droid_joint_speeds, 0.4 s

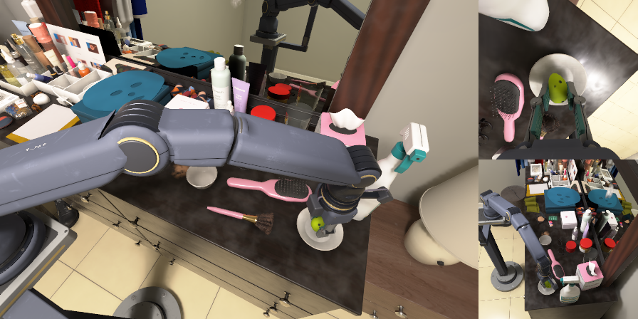R joints 53 70 -15 42 15 67 -5, 437 -515 45, 3 -4 -100, -85 -53 0, 29. Camera 178 -429 540, 56 26 -79, 42 -91 0

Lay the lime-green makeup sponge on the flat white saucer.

[0.00, 0.05, 0.00, 0.00, 0.00, -0.05, 0.00, 0.52]
